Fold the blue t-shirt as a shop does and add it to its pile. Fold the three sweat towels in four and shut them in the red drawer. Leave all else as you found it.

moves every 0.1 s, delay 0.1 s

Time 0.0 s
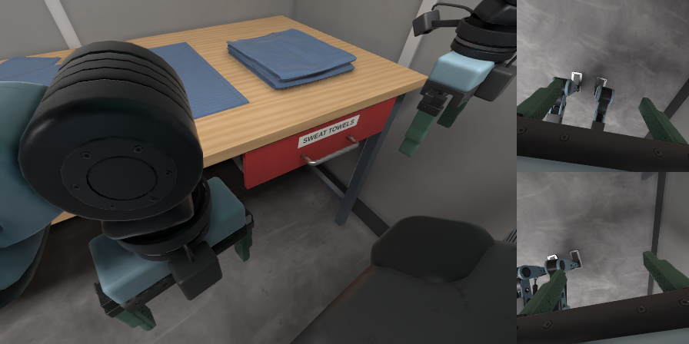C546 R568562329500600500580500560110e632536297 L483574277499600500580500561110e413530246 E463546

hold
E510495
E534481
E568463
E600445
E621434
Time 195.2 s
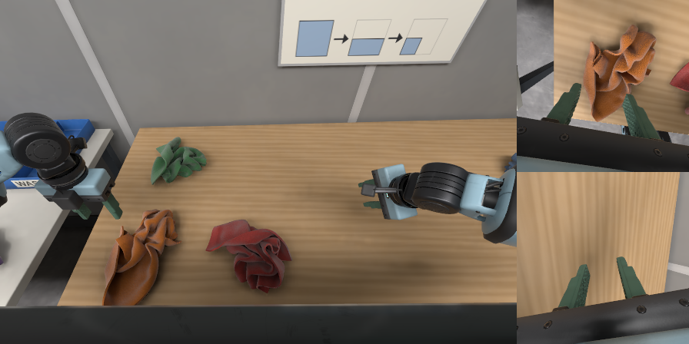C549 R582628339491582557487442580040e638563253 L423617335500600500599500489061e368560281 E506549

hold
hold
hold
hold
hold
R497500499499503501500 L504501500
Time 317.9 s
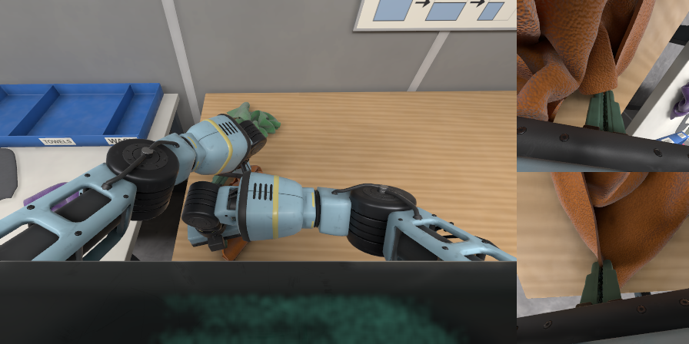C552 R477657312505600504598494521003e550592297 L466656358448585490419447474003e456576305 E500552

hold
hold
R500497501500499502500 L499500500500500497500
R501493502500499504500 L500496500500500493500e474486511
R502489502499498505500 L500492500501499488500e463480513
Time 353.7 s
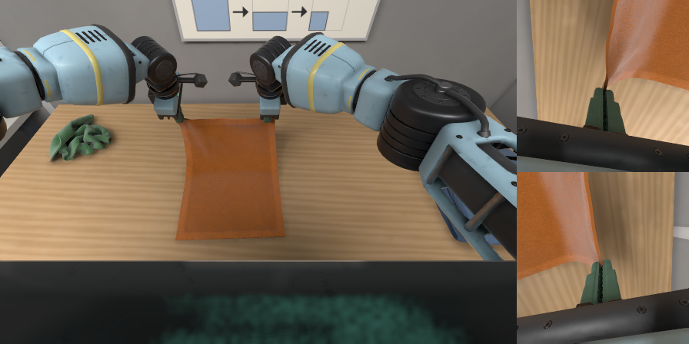C552 R508616390500595531499469595003e555555312 L444616390495595531500531405003e409544309 E500552

hold
hold
hold
hold
R501498494501500501500 L501498493502500500500
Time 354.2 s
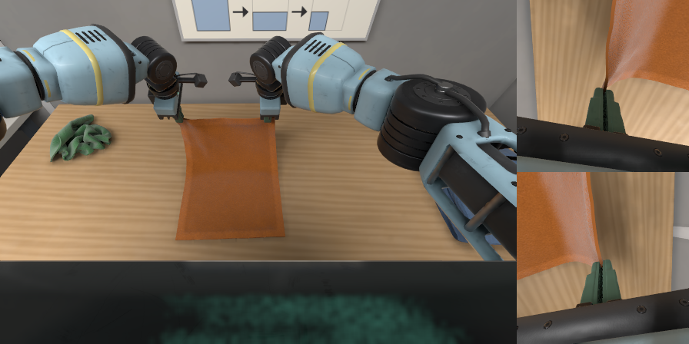C552 R508616390500595531499469595003e555555312 L444616390495595531500531405003e409544309 E500552

R501497486502500500500 L501497485503499500500
R502495478504500500500 L501495476504499500500e479486490
R502494471506500500500 L502494470505500500500e476484488
R503494468506500500500 L502494468506500500500e475486486
R502496467505499500500 L502496468506500500500
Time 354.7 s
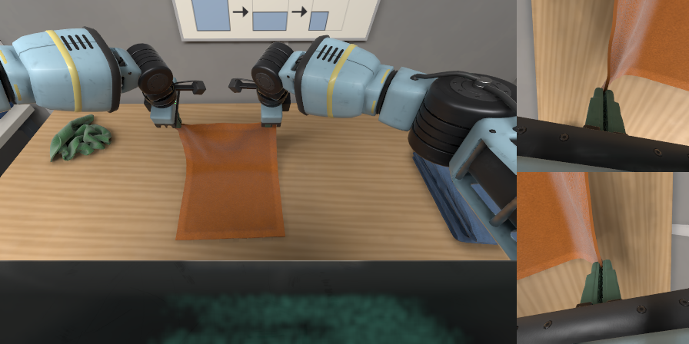C552 R509614379500592538500462592003e572552312 L445613379495592538500538407003e397537303 E500552

R502497469506499500500e524493497 L502497469506500500500
R502500470507500500500 L502501468506499500500
R502504470507500500500 L502505469507499500500
R502507470506499500500 L502507469507500500500
R502509471506499500500 L502509469507500500500
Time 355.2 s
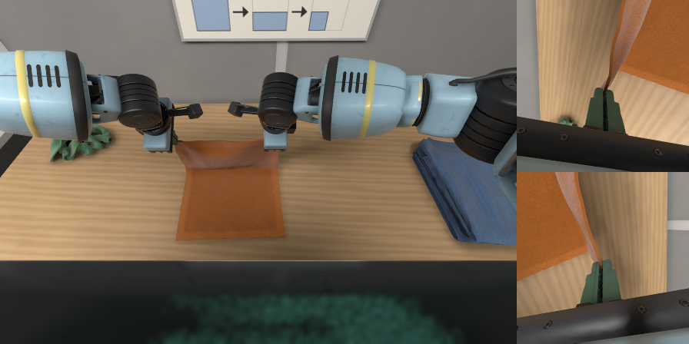C552 R510614363499587549499451587003e582552310 L445614362494587549501549413002e387537297 E500552

R502510471507500500500 L502510470507499500500
R502513472507500500500 L502512472507499500500e493509496
R502514473507500501500 L503514472507500500500
R503517474507500500500e502512497 L502517473507500500500
R503518475507500500500e500512497 L502518475507500500500
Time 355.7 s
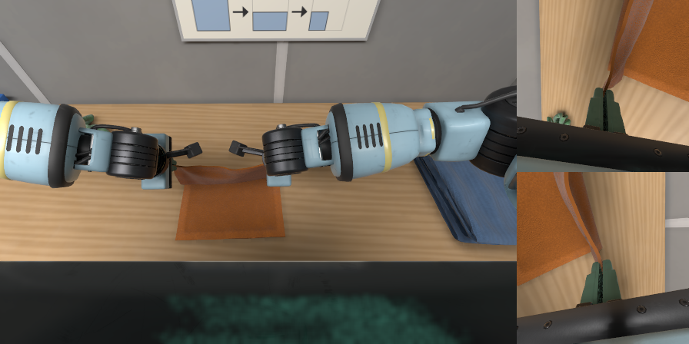C552 R511621347499580560499440580003e586557308 L447620345494580560502561420002e383543294 E500552

R502520476507500500500 L502520476507500501500
R502523477506500500500 L502523476506500501500
R502523479505500500500 L502524478505500500500
R502525480504500500500 L502525479505499500500e500533495
R501526481504500500500 L502526480504499500500e501534494
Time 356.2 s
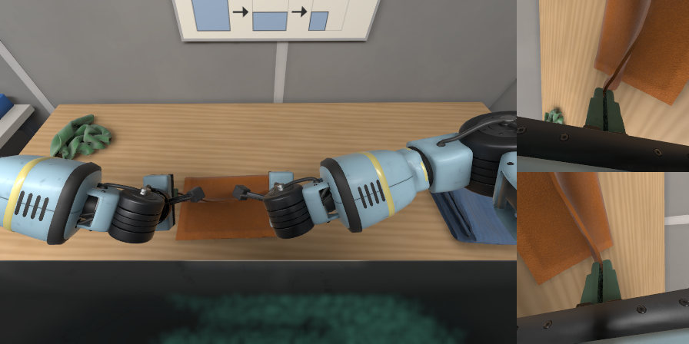C552 R512633335498572569499431572003e585568307 L447632333493572569502569428002e384557294 E500552

R501526481504500500500 L502526480504500500500e503530495
R502526480504500500500 L502526480504500500500e502532492
R502525481503500500500 L501525480504500500500e501532490
R501520484502500500500 L500520484e502523492
R501515488 L501514488
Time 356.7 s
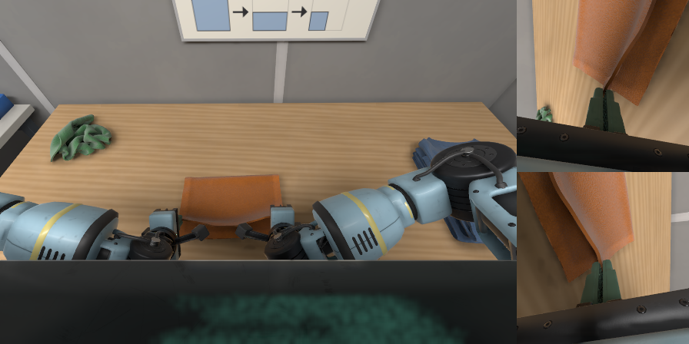C552 R513647324498568573498427568003e581579303 L448646322493567574502574433002e385573290 E500552

R500507494501500500500 L501507494
R500503498
hold
hold
R503504499 L500503499501500500500
R505507497501500500500 L500506498502500500500
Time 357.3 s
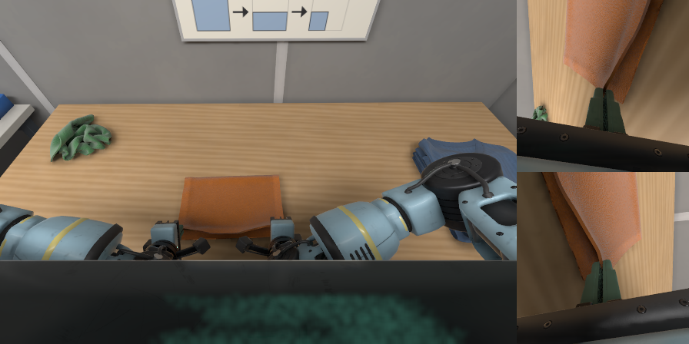C552 R513649322498567574498426567003e581581302 L448649320493567574502574433002e386575289 E500552

R504508497502500500500 L500508497
R503507497 L500508497501501500500e500509495
R501508497 L501508498e499511493
R501508498 L500508498e499510493
R500505499 L500504499e499506495
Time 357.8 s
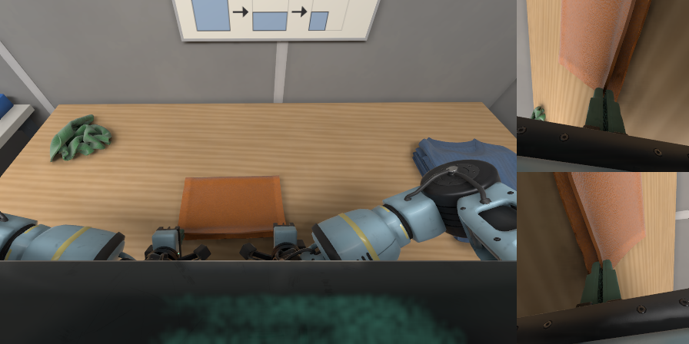C552 R514654320498566575498425566003e581584301 L449653319493566575501575434002e386580286 E500552

hold
hold
hold
R500499499500500500505 L500500500500499500510
R500499499500500500510 L500499499
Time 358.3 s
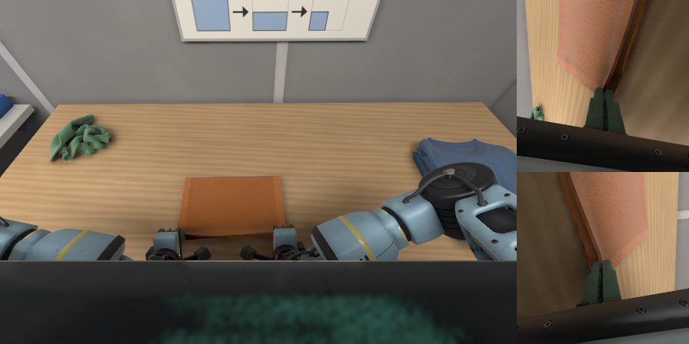C552 R515655320498566575498425566006e581584301 L449654318493566575502575434011e386580286 E500552

R500499499
R500498499 L500499498
R500498496 L499499495
R500498493500500500503 L500498492500500500503
R500498490 L500498491
